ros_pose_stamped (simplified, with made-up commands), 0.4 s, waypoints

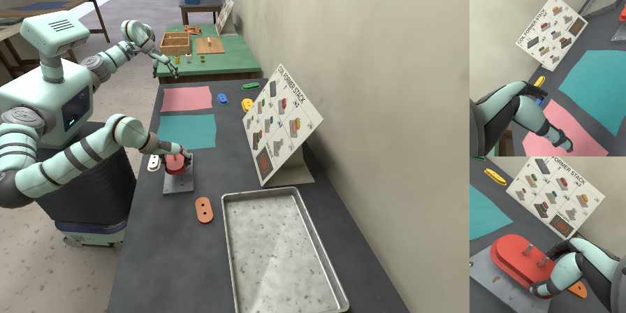R 650 -268 887, -2 18 -98, 98 21 2, 53, tips 13 6 105, 18 69 105, 3 73 105. L 501 175 986, 0 0 -100, -100 0 0, 81, tips 13 10 103, 18 -89 104, 3 -90 105. Base. Camera 878 -791 1403, -5 74 -67, 100 7 0
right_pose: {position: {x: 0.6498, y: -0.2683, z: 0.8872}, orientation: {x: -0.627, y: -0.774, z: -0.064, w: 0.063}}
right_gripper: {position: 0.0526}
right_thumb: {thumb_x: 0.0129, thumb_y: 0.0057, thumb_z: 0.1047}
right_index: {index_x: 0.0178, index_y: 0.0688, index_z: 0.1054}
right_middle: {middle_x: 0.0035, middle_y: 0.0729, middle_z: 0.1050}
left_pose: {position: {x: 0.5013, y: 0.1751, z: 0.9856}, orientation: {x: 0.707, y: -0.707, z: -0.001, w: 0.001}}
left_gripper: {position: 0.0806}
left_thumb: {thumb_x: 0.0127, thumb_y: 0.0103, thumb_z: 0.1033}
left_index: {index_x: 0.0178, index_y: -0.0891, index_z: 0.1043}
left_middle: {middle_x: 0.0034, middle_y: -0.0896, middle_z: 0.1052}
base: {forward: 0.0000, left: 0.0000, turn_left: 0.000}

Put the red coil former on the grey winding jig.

right_pose: {position: {x: 0.6499, y: -0.2687, z: 0.8367}, orientation: {x: -0.627, y: -0.775, z: -0.057, w: 0.058}}
right_gripper: {position: 0.0379}
right_thumb: {thumb_x: 0.0148, thumb_y: 0.0340, thumb_z: 0.0997}
right_index: {index_x: 0.0167, index_y: 0.0508, index_z: 0.1023}
right_middle: {middle_x: 0.0035, middle_y: 0.0606, middle_z: 0.1028}
left_pose: {position: {x: 0.5012, y: 0.1752, z: 0.9856}, orientation: {x: 0.708, y: -0.707, z: 0.000, w: 0.001}}
